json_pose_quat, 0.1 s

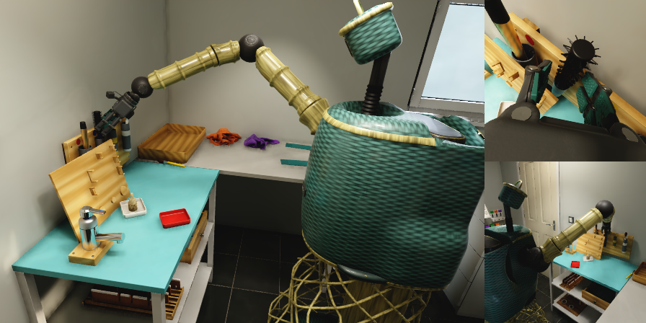R 1006 -265 318, 66 27 -70, 37 -93 0, 57. Base. Camera 380 900 731, 3 -91 -40, -100 -7 7
{"arm": {"position": [1.006, -0.265, 0.318], "rotation": [0.074, -0.906, -0.174, -0.378], "gripper": 0.057}, "base": [0.000, 0.000, 0.000]}

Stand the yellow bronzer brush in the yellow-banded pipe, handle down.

{}
